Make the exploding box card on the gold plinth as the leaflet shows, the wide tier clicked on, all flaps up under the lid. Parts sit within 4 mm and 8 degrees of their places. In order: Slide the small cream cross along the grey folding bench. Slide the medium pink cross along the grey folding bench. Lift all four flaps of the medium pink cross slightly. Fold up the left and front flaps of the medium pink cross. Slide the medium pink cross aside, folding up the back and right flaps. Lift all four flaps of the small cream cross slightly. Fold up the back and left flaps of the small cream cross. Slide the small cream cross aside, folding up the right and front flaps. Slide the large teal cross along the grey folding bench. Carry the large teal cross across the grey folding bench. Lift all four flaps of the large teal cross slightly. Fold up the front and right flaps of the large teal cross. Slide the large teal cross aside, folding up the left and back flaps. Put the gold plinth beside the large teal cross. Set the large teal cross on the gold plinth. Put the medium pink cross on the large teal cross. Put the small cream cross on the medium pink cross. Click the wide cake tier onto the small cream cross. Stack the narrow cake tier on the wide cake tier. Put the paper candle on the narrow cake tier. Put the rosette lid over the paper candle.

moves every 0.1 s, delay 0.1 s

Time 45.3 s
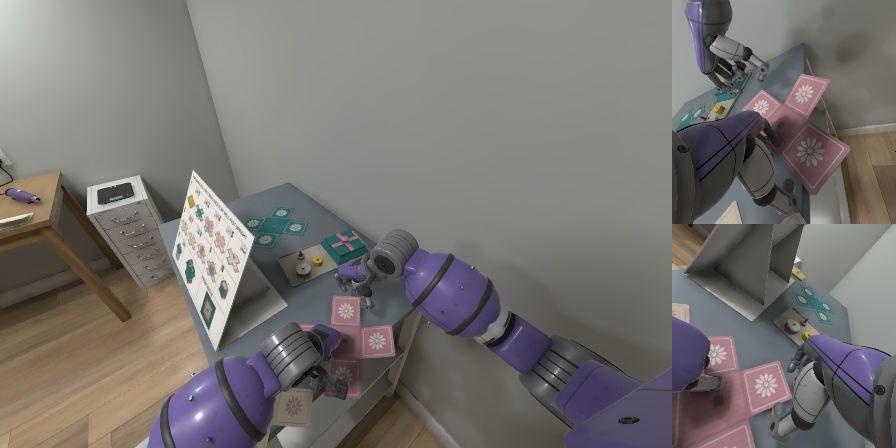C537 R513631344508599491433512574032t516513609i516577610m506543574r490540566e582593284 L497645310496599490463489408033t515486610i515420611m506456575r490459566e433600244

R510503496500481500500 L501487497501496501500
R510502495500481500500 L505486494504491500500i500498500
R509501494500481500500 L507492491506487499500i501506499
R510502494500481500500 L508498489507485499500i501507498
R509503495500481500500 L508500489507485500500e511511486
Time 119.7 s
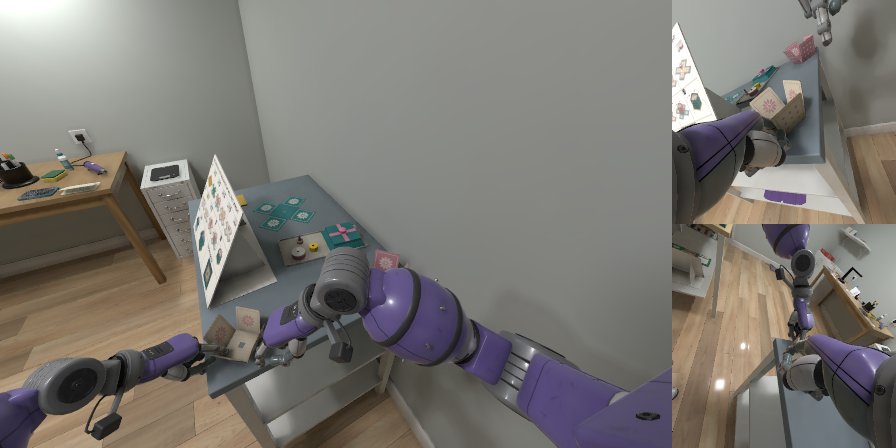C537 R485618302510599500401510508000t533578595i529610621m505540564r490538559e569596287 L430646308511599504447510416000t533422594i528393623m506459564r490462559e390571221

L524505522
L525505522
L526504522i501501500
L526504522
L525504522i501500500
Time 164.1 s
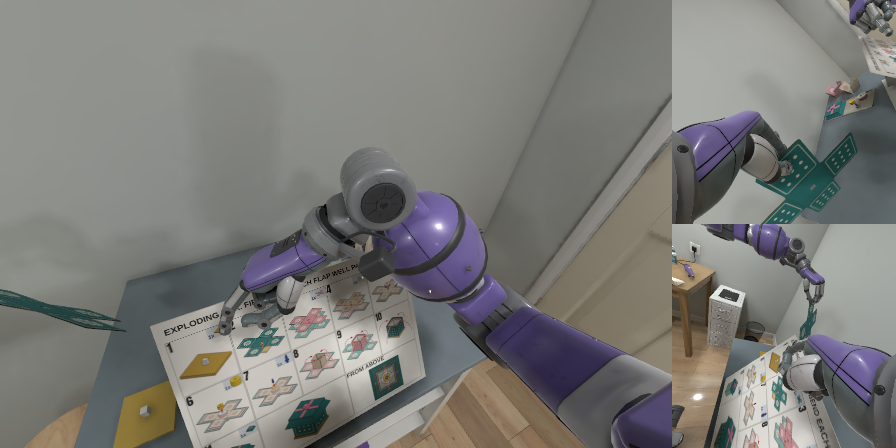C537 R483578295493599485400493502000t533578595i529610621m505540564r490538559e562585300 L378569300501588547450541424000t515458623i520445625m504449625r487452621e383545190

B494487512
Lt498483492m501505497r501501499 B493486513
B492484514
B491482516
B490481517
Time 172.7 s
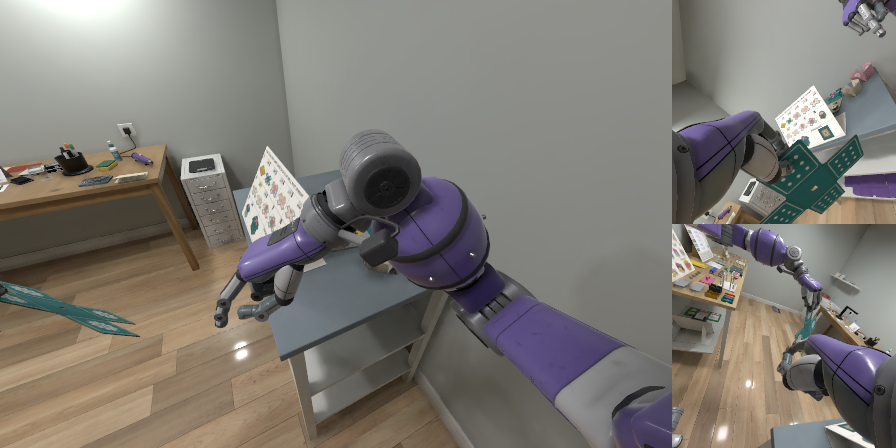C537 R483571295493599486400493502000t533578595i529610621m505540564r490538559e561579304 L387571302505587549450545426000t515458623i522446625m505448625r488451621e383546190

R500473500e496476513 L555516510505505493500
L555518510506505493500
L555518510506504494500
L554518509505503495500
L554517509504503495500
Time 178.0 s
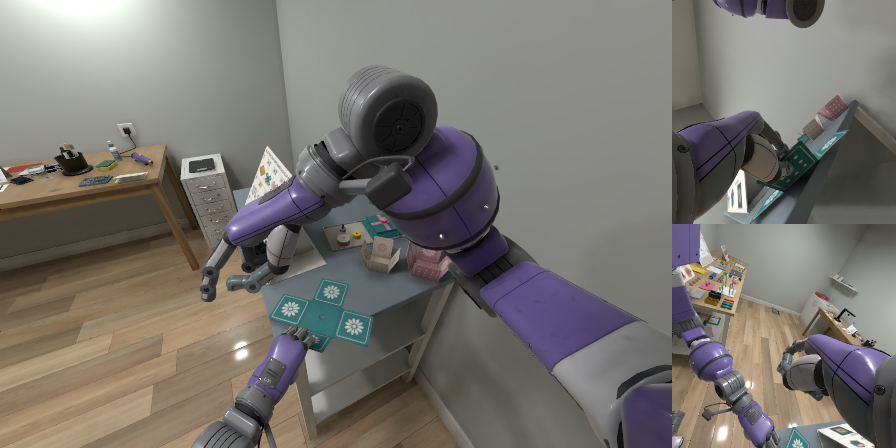C537 R483561295493599485400493502000t533578595i529610621m505540564r490538559e559570310 L486633316522567570462573442000t515459624i521445625m503448626r488451621e435611202

Lt500501500i500497500m500497500r500496500
Lt500502500i500497500m500497500r500496500
Lt500509500i500492500m500489500r500489500
Lt500509500i500492500m500489499r500491500
Li500495500r500491500
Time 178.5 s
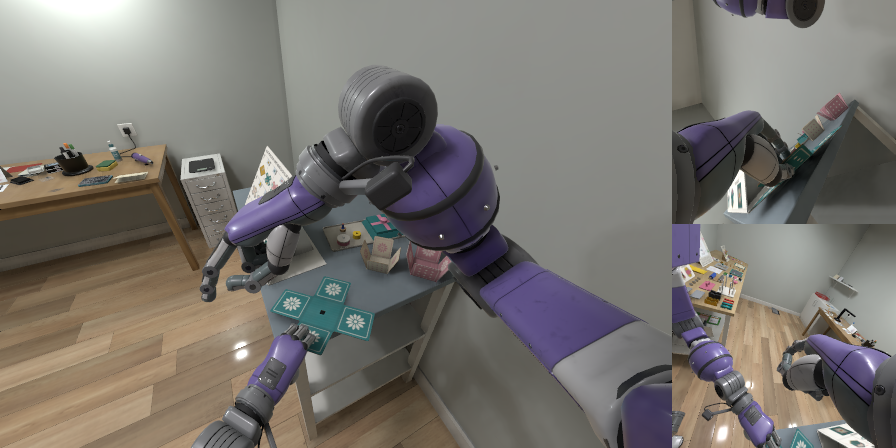C537 R483561295493599485400493502000t533578595i529610621m505540564r490538559e559570310 L486633316522567570462573442008t515464624i521440625m503442626r488445621e435611202

Lt500503500r500494500
hold
Lt500501500
L499500496t500502500i500498500m501499500r500498500
L497499489
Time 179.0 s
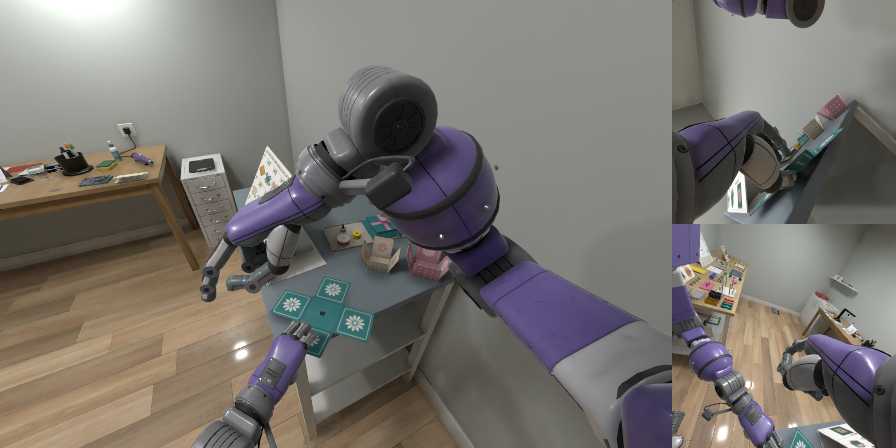C537 R483561295493599485400493502000t533578595i529610621m505540564r490538559e559570310 L486633316522567570462573442021t515471624i521435625m503434625r488435621e435611202

L495494484t500506500i500495500m500495500r500494500
L495488483
L495476485t500506500i500495500m500495500r500494500
L496462486t500509500i500491500m500491500r500491500
L497462490t500510500i500490500m500491500r500491500
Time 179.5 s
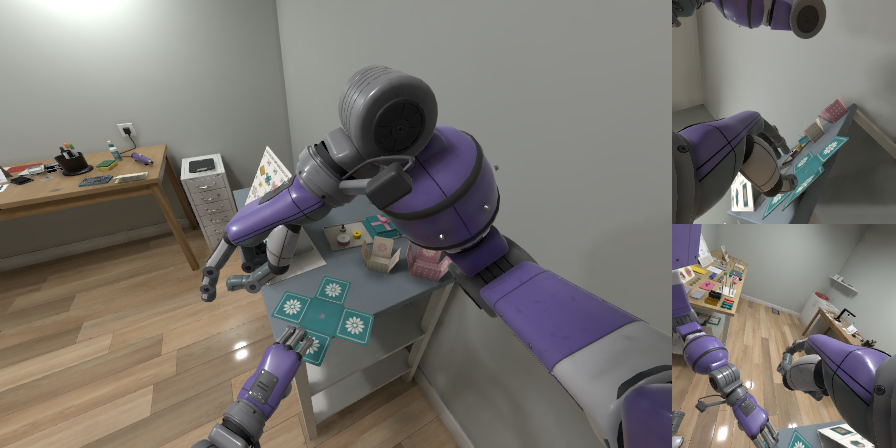C537 R483561295493599485400493502000t533578595i529610621m505540564r490538559e559570310 L485628309522568570462572442033t515477624i521429625m504429625r488428621e433609195

L499479495
hold
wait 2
Lt500501501i500499501
Lt500506501i499492501m500510497r500506499
Lt500514501i497484501m501529480r501526488
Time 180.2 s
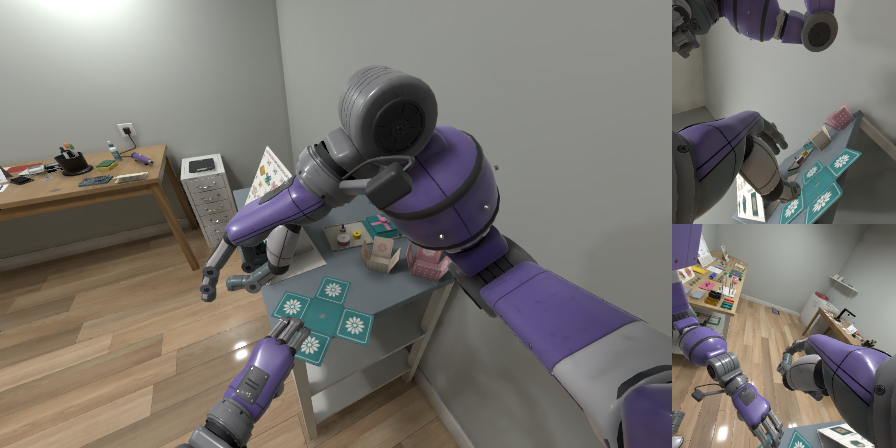C537 R483561295493599485400493502000t533578595i529610621m505540564r490538559e559570310 L484618307522567570462573442053t515487624i521419625m504420625r487419621e432608192

Lt500520499i495479498m502534460r502537468
Lt500519498i495484497m502522457r502530453
Lm501508476r502514463
Lm500501490
Lm500500496r500501493
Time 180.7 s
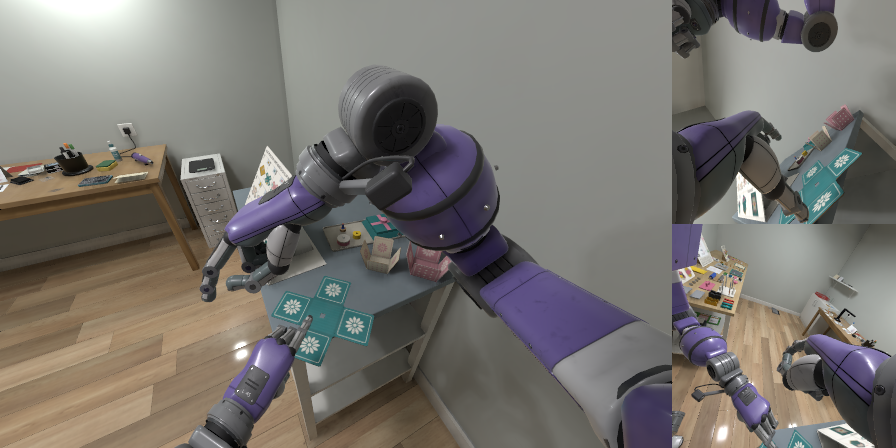C537 R483561295493599485400493502000t533578595i529610621m505540564r490538559e559570310 L484618307522567570462573442071t515511623i515395624m506456579r490460574e432608192

Lr500499495
Lr500499497
Rt500496505i499499501
Rt498476521i495498502m500501502
Rt492448531i491497503m501501505r500501503
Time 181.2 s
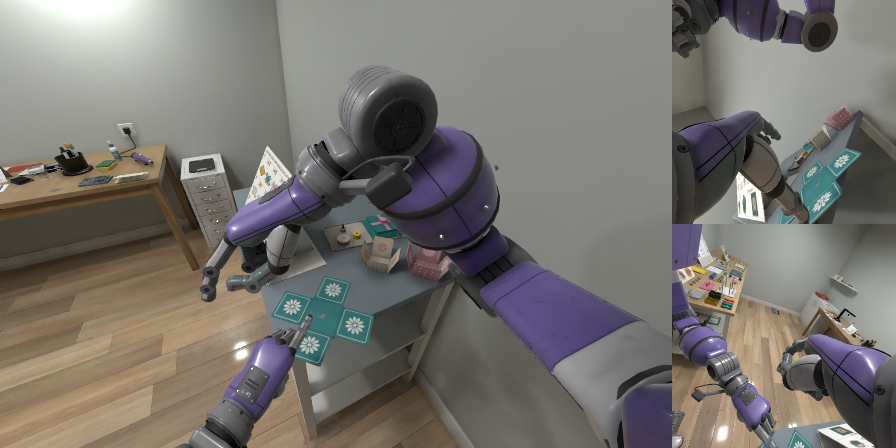C537 R483561295493599485400493502000t533578596i529610621m505540564r490538559e559570310 L484618307522567570462573442072t515513623i515395624m506456575r490460566e432608192

Rt487425523i490496502m501503508r500502505
Rt486440509i492497501m501501506r500502506
Rt489459496m500502505
Ri498499500r500501502
hold
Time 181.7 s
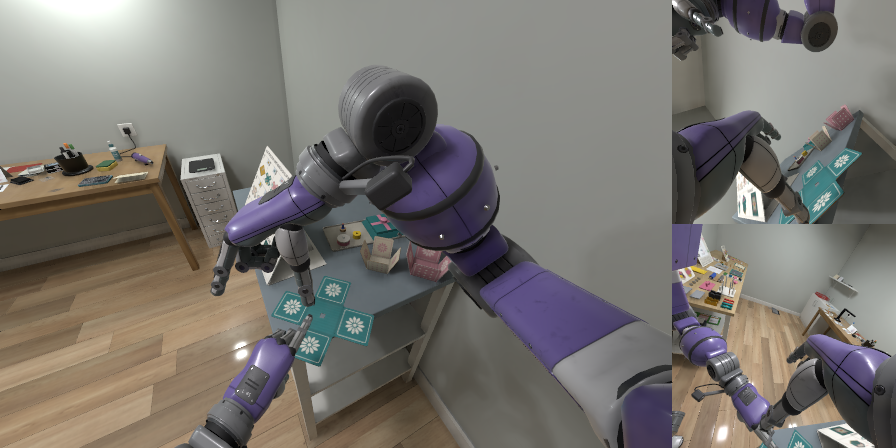C537 R483561295493599485400493502062t517497626i516606624m506542573r490540565e559570310 L484618307522567570462573442072t515513623i515395624m506456575r490460566e432608192

hold
hold
hold
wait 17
L481490508493499496500t500498501i500506502
L462481515486497493500t500493502i500513502
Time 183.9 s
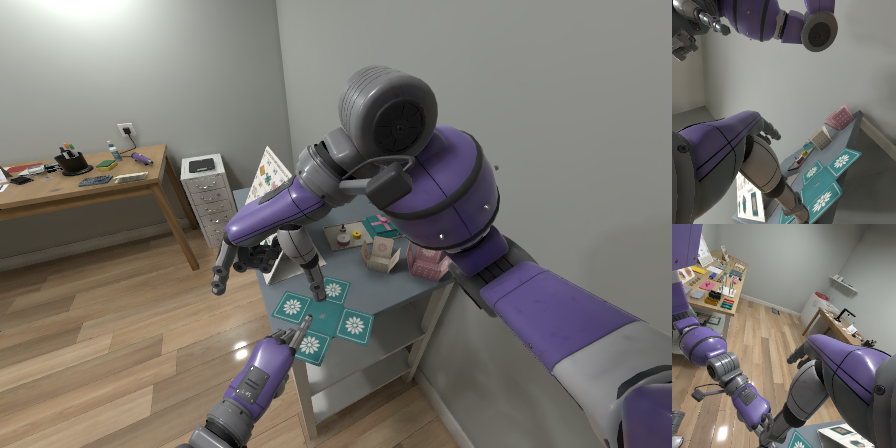C537 R483561295493599485400493502071t515488623i515605624m506543574r490540566e559570310 L484618307523568570463572442072t515513623i515395624m506456575r490460566e432608192

L453476515483496493500t500489501i500516498
L456479509482495494500t500487501i500511496e474489516
L461481504482493495500t500490498i500509488e482491513
L465482501483491495500t500491493i500504492e486493513
L469484501483489496500t500490486i500504492
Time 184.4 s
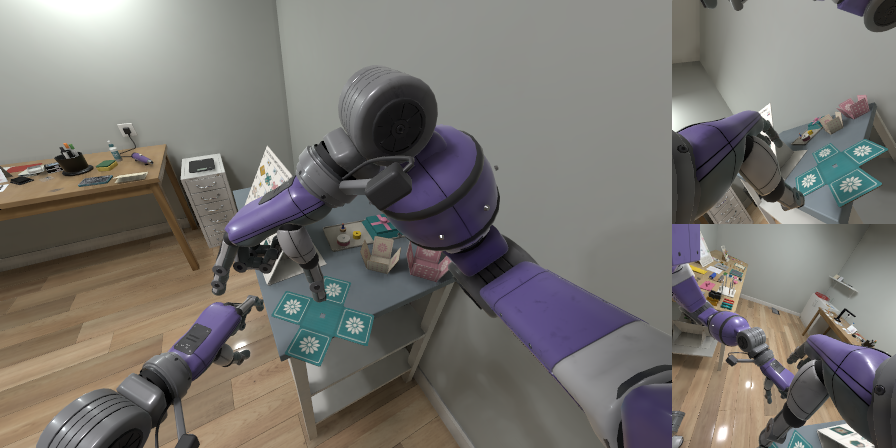C537 R483561295493599485400493502071t515488623i515605624m506543574r490540566e559570310 L462608311526583549477555420045t515496624i515417617m506456575r490460566e419603201

R500500500 L473485502484488497500t500497494i500503495
L480484504485487497500t500496492
L485485506485487498500t500497498i500503499m500500499r500500499
L490484510486486498500t500493498i501505500m500500497r500500498
L494485512487486498500t500499498i500499500m501500500r500501500
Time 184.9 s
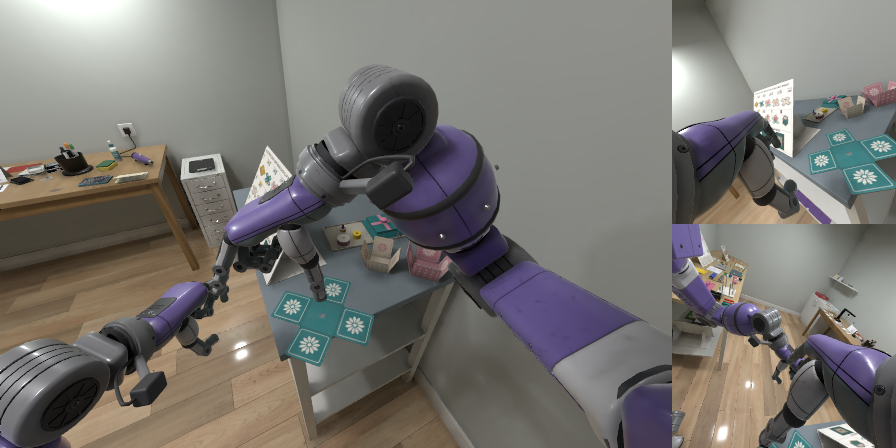C537 R483560295493599485400493502071t515488623i515605624m506543574r490540566e559570310 L451601312523593530499531405033t516487612i515421611m506456574r490460566e416602212

L498491508492491499500m500500501r500500501
L499497503
hold
hold
hold
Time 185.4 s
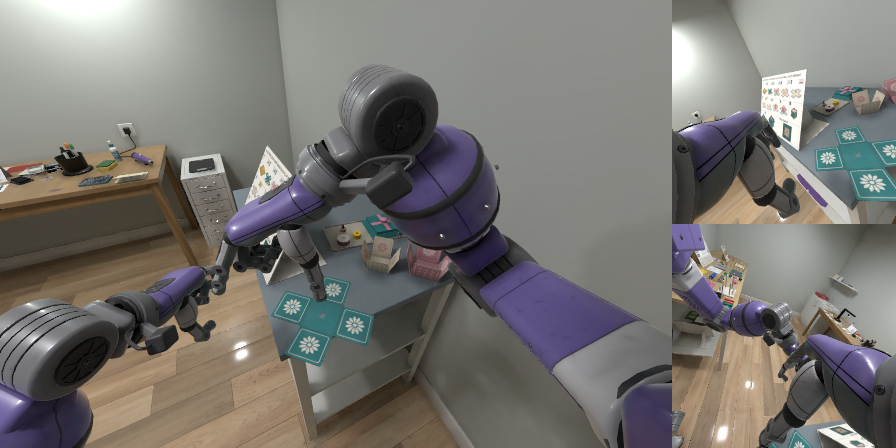C537 R483560295493599485400493502071t515488623i515605624m506543574r490540566e559570310 L450598315521595524509522403033t516486610i515420611m506456574r490460566e418601223

R500502501 L500502500499500500500
R500509501499500500500e509501503 L500510500e499507501
R500517500e513504507 L500518500e498516502
R500520500e512507510 L501520500e498522503
R500513499e508504508 L500512500e498518505
R500504499501500500500e507498506 Le498509504
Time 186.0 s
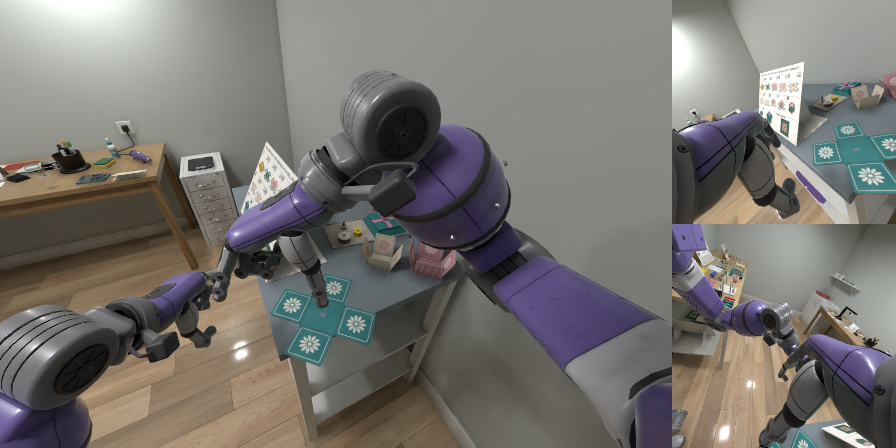C537 R484561293493599484400494502071t515488623i515605624m506543574r490540566e564566310 L450599312521595523509521403033t516486610i515420611m506456574r490460566e418601221

Re505495503 L500499501
L500498501
hold
hold
hold
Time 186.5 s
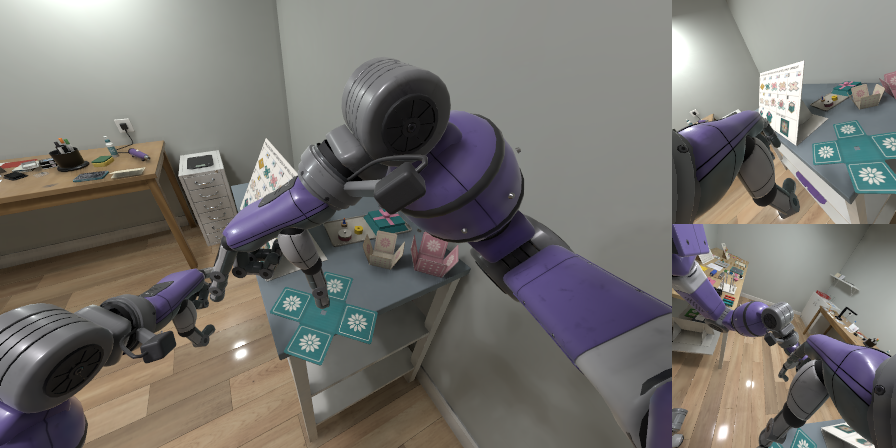C537 R484559292493599485400494502071t515488623i515605624m506543574r490540566e566563311 L451597312521595523509522403033t516486610i515420611m506456574r490460566e418600221

hold
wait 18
R512514512500501501500t500508502i499492502 L499514508496494500500
R524528523500502501500t500514502i499486502 L498527517492489500500
R532537527500502500500t501515499i500484497 L502533522490486500500
R531536525501502500500t500512494i500488493 L505529521491486501500
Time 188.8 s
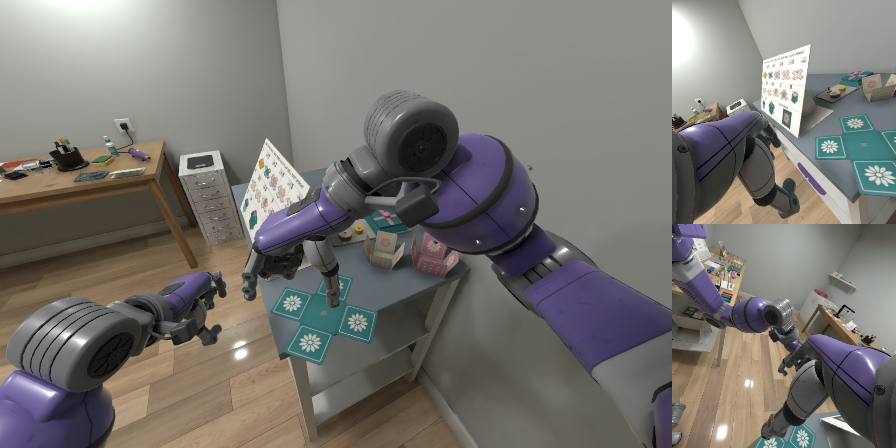C537 R490567298492599485400493504055t515498625i515594626m506543574r490540566e574566307 L450604316520596518519515403033t516486610i515420611m506456574r490460566e420602224

R530537523502501499500t500511487i500493491 L507526520491485501500
R530539523502501498500t500505493i500496493 L510524520490484501500
R529539523t500503494i500496493 L515522521491484502500e524498529
R528539523501501498500t500503497i500497498 L517522521491485502500e515492531
R527540523502500497500t500509496i501493499m500500498r500500498 L518521523492485502500e510486534
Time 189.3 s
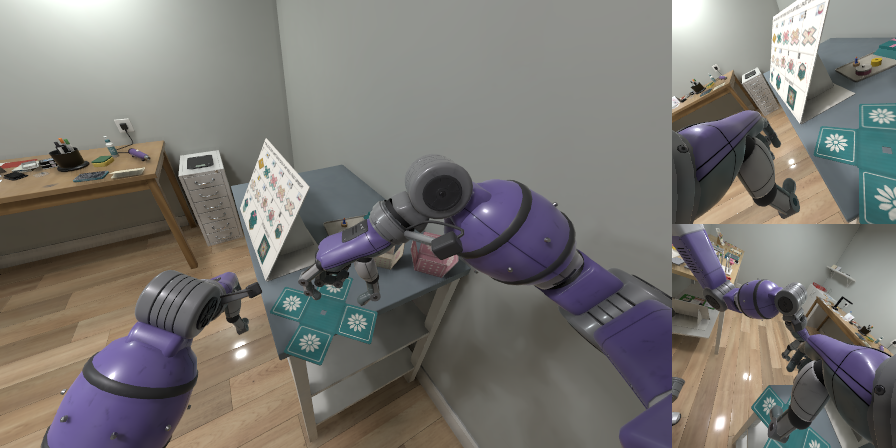C537 R505586310493599487400494506036t515511613i515581613m506543574r490540566e593572294 L455617326515599507544499410033t516486610i515420611m506456574r490460566e432603236

R525541524503500497500t500502499i501499500m500501500r500500501 L517521525492485502500e510483536
R523542526503500497500t500504500i501495498m500500499r500500499 L518522528492484503500e518481538
R520541527503500496500t501507499i501492497m500500497r500500497 L517524531493484503500e528482536
R516541528503499495500t501510498i501491497r500500497 L518525534494484503500e537479537
R512541530503498495500t500494499i499507500m500500502r500500502 L516525533494485502500e535474537
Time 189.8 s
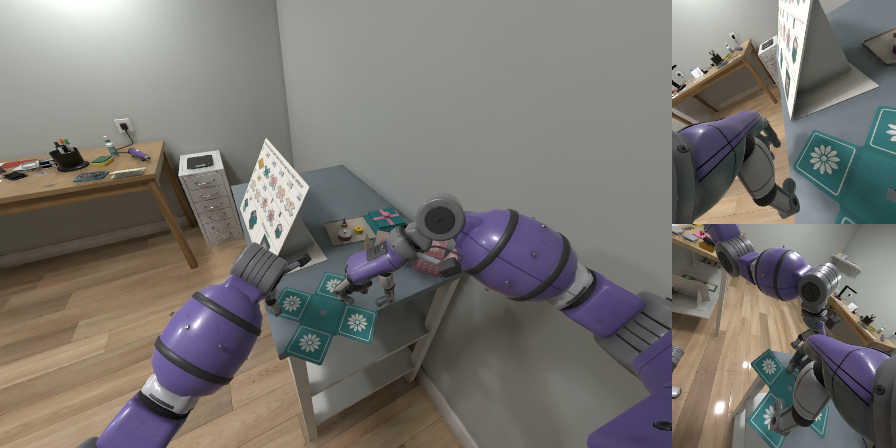C537 R517607323499600491400500505022t516521611i516572611m506544571r490540563e600574286 L463628340510599496567490427033t516486610i515420611m506456574r490460566e441595255

R506541533504498495500t499491499i498510500 L511517523496490502500e522478525
R500539536504498494500 L504507509499496501500
R491534537505498493500 L500500501
R485529535505498493500
R488517523
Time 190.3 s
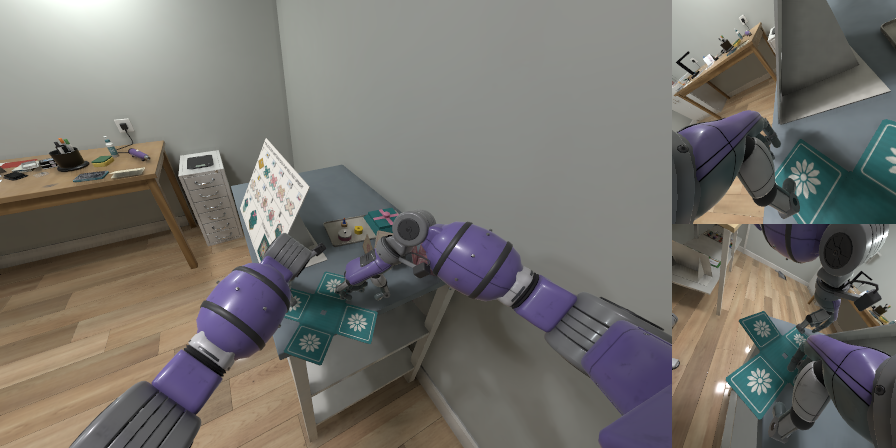C537 R518627341509600497400509502033t515514609i515580611m506544574r490540566e589580291 L467634347509599492575488435033t516486610i515420611m506456574r490460566e451587265

hold
R499500501
R499499500501500500500 L500500499
hold
R499502500 L500502500
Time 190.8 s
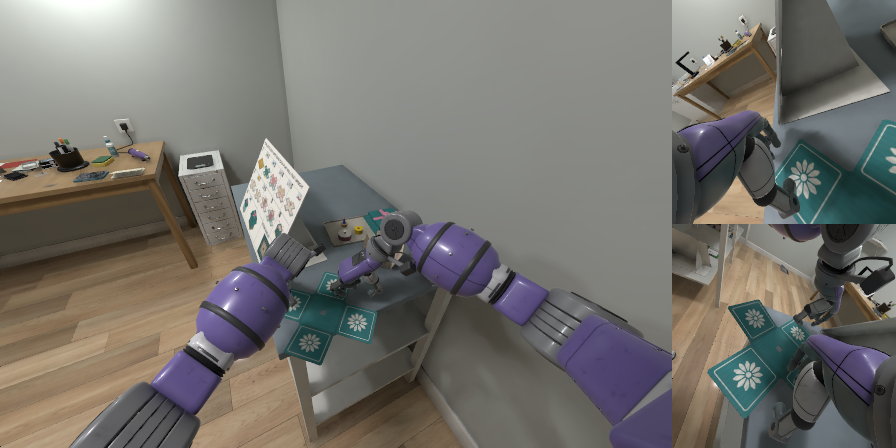C537 R515630345512599500401512501033t515514609i515580610m506544574r490540566e583581294 L467634347509599492575488435033t516486610i515420611m506456574r490460566e450587265

R497517498 L502509500e498499500
R494531497501500499500 L503515499e497498501
R495525498 L502512499e496498501
R498510499 L504505499e497498501
L507502498e499498501
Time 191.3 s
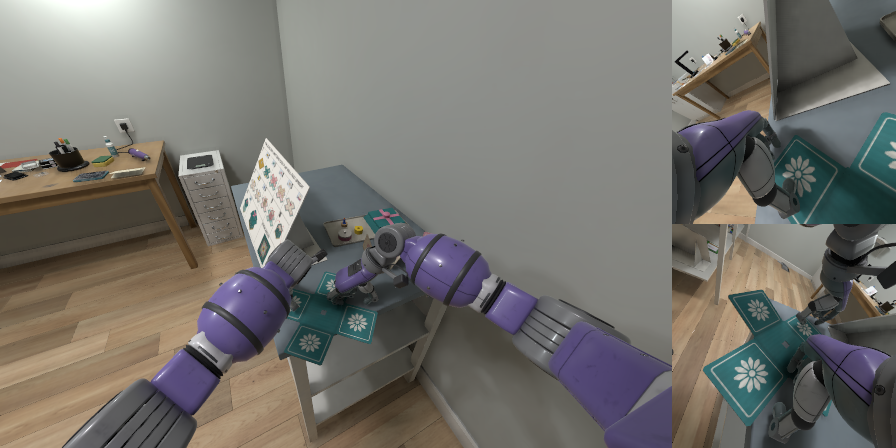C537 R514638345512599501401512501032t515514609i516578609m506544574r490540566e581584293 L468638347509599493575489435033t516486610i515420610m506456574r490460566e449586266

L509502497e500498501
Ri499503502 L507502498e499498501
L504501499e497497502
Ri499504502 L502496499e495496503
Ri499504503 L502491499e494494503
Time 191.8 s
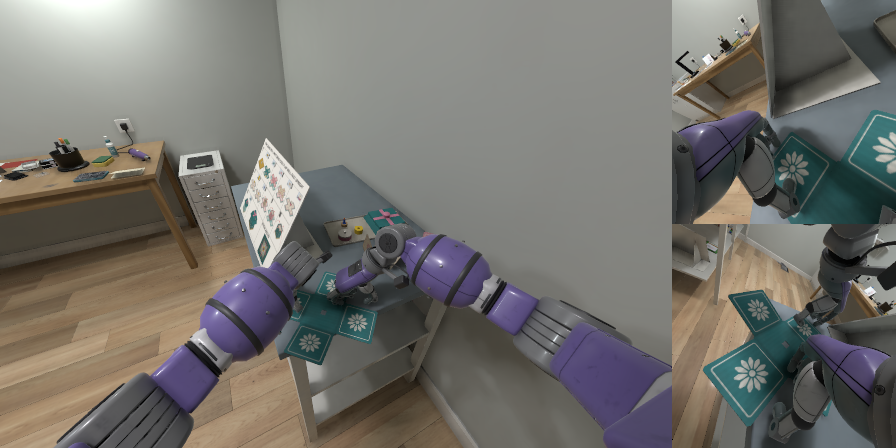C537 R514638345512599501401512502032t515514609i516578609m506544574r490540566e581584293 L470638346509599493575489435034t516486610i515419610m506456574r490460566e449585267

L503485499i500502500e492491505
Ri499505503 L506481499e492489507
L509479498
R501504500499500499500i499506503 L512478497i501504499
L515479496e501491506
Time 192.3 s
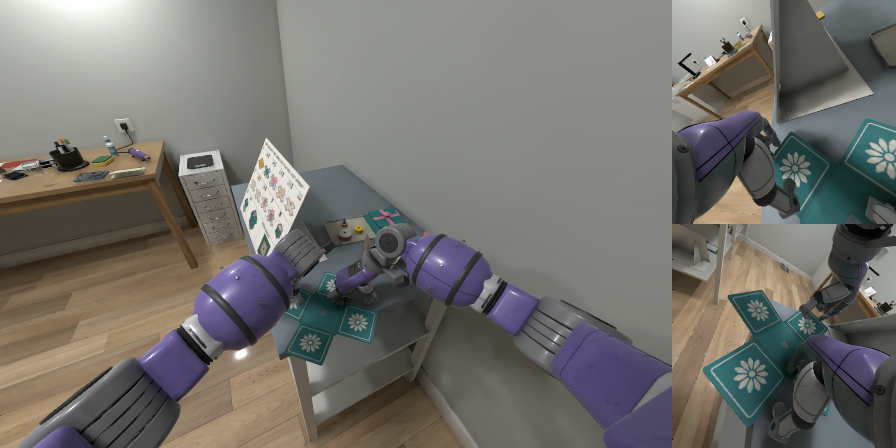C537 R514637345511599501401511501032t515514609i516578610m506544574r490540566e581584293 L473629345509599493576489436035t516486610i515417611m506456574r490460566e445581269

Ri499507503 L515483496i501506499e499488507
L505488499499501499500
R501505499 L493492503499502499500i501506500
Ri498508503 L490497500499508500500
R501503499 L494499496500514500500i500501500
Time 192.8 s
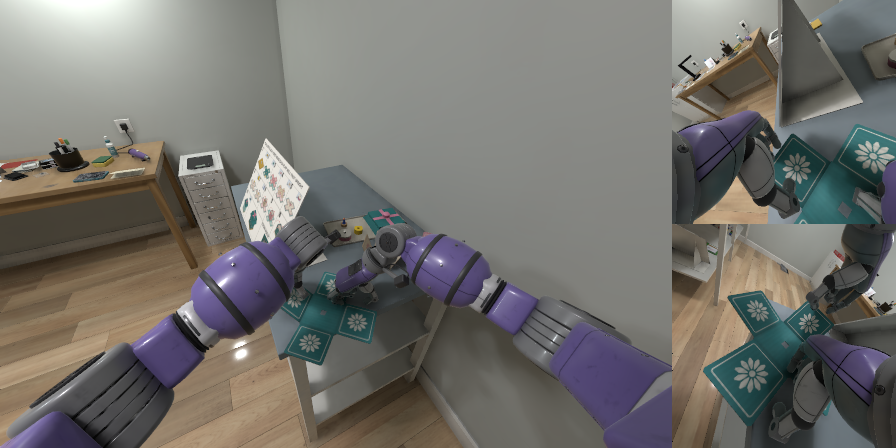C537 R513637345511599500401511501032t515514609i515579610m506544574r490540566e581584293 L474622344509599492574488434032t516486610i516423610m506456574r490460566e443577271

R502495498500502499500 L499502492500518500500i500497500
R502487496501504500500i499508502 L500503491500519500500
R504486493501509503500 L500503491500519500500
R507491489502513506500i501497498 L500502490500519499500
R509498486502515507500i501494498 L500502490500519499500e480499492
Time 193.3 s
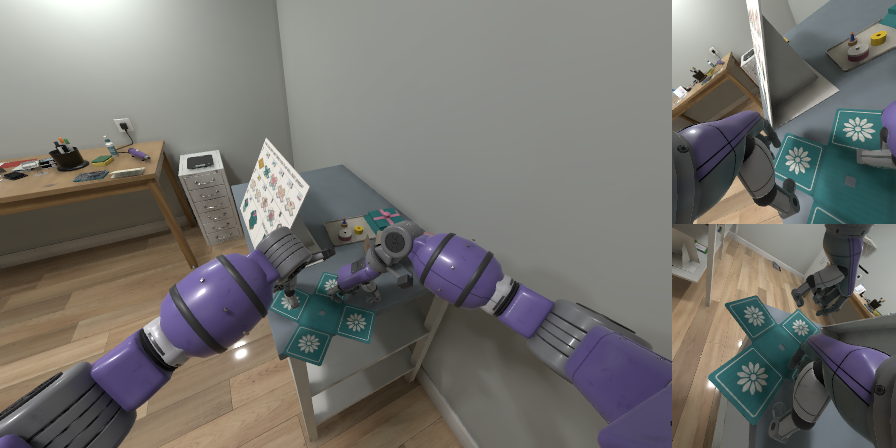C537 R515633343509600501401508510036t515514609i514587612m506544574r490540566e585583291 L474623340506599490550488414033t516486610i516421610m506456574r490460566e435579267

R508500487502515507500 L500502491500518500500e482499492
R508501487502514507500i500497499 L499502491500518500500e486503490
R508502487502514507500 L500502491500518500500
R508502486502514507500 L500502490500519500500
R507501487502514507500 L500503490500519500500
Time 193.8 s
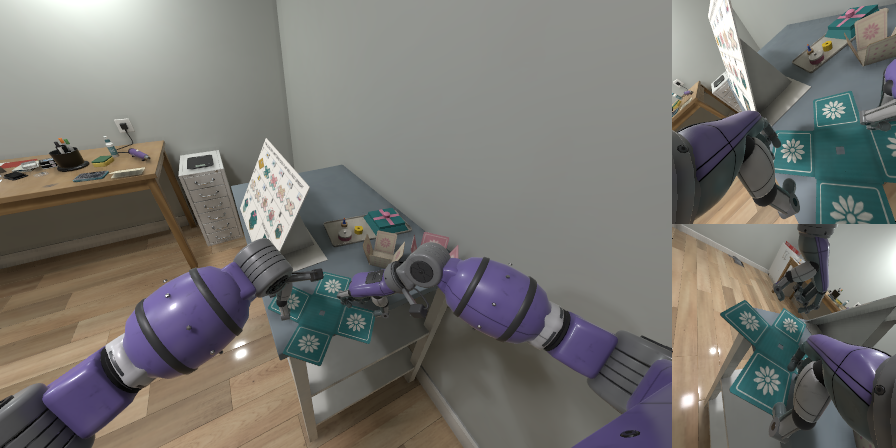C537 R519633336497600504407495536033t515514609i515581610m506544574r490540566e597584279 L474624335502599489519489403033t516486610i516420610m506456574r490460566e426580262

R507501487502514507500 L500503491499519499500
R507501488502513507500 L500502491499518499500
R505501492501509504500 L500502491500518500500
L501502490500518500500
L500502491500519500500
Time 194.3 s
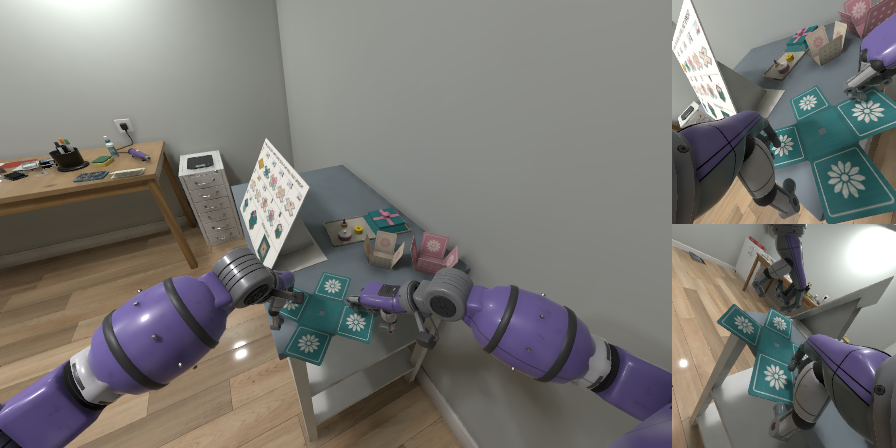C537 R521634331488599508417485554033t515514609i515580610m506544574r490540566e605584268 L473625330498599488487488402033t516486610i516420610m506456574r490460566e419580258

R500501500500500500500 L500502491500519500500
L500502491500519500500
L500502490500518499500
L500502490500519499500
L500503491499518500500
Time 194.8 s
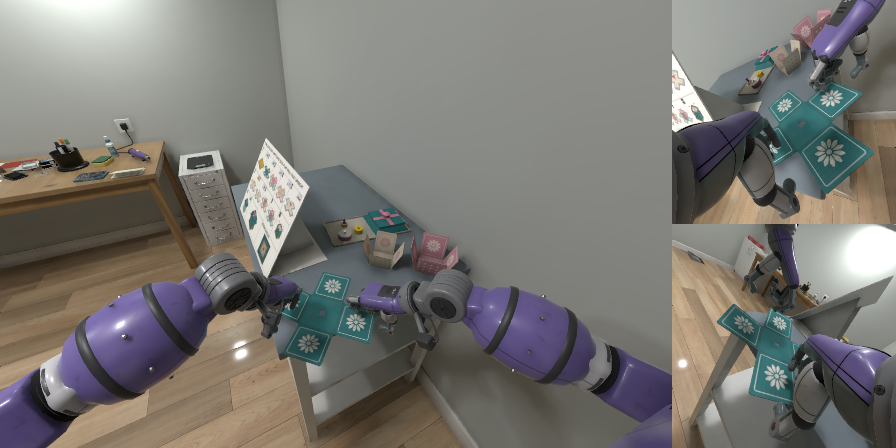C537 R521634331488599508417485554033t515514609i515580610m506544574r490540566e605584268 L474626326495599490455489412033t516486610i516420610m506456574r490460566e414578255

L500501495500511500500
L500500498
hold
hold
R497508501500499500500 L507515503499499500500e507503505
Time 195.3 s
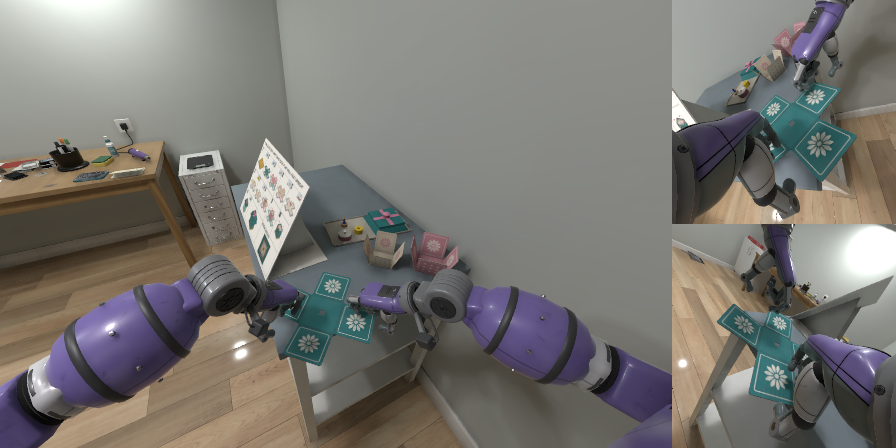C537 R521634331488599508417485554033t515514609i515580610m506544574r490540566e605584268 L474626324493599491443489418033t516486610i516420610m506456574r490460566e412577253

R495515501500498501500 L513528506
R494514501 L513533506499499501500
R495505502 L506526504
R493500502 L502516500
R492500502
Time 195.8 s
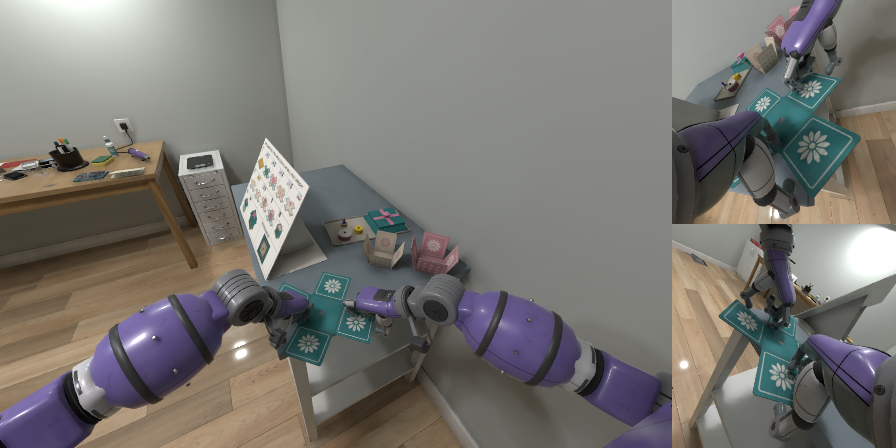C537 R519638331487599508416485552033t515514609i515580610m506544574r490540566e602586268 L478638326493599490445488418032t516486610i516422609m506456574r490460566e418581255

R494500502 Li499497502
R497499501t501500500 L500504499
R498495500
R497490500 Li499495503
R496484501
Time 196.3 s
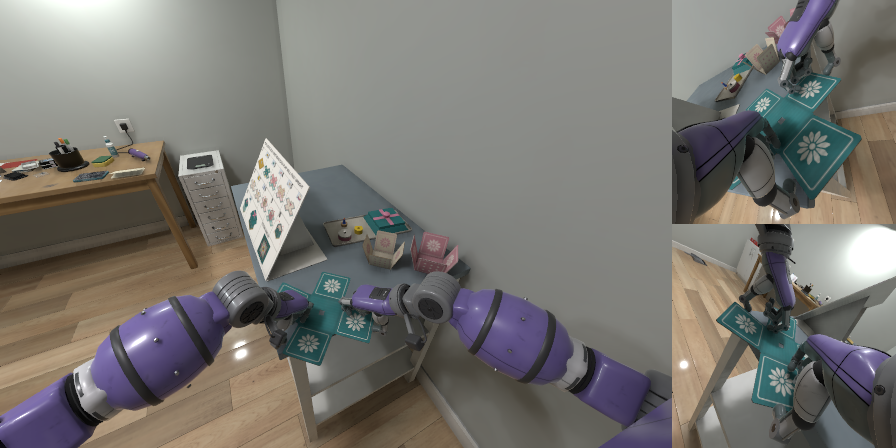C537 R517637332487599508416485552035t514512610i515580610m506544574r490540566e601587269 L478638326493599490445488417032t516486610i516422609m506456574r490460566e418581255

R493480502500500500500 Li499494503
R490478504t502502499 Li499493503
R486478504
R484480505t503503499 Li499493503
R485483504 Li499492503
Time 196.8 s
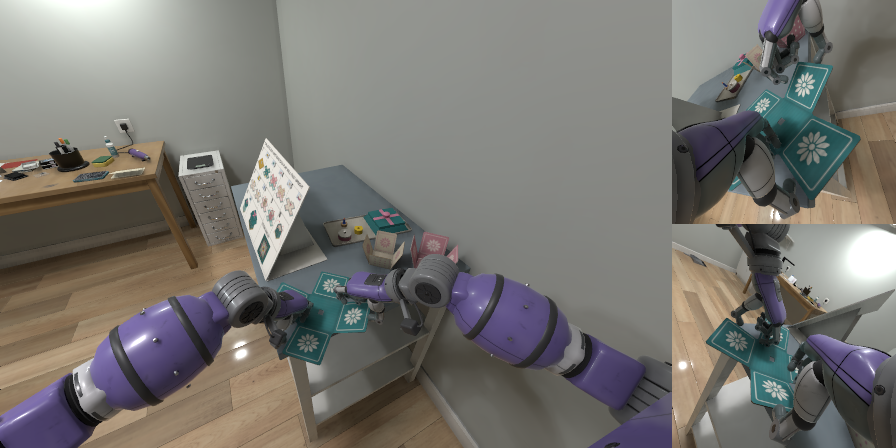C537 R513627333488599508416485552035t514512609i515580610m506544574r490540566e600586273 L478638326493599491445489417032t516486610i516422610m506456574r490460566e418581255

R495488501
R507493500499501500500
R508497514498507498500t502501500 Li498492503
R501500531495513496500t499499500
R495503541493516494500
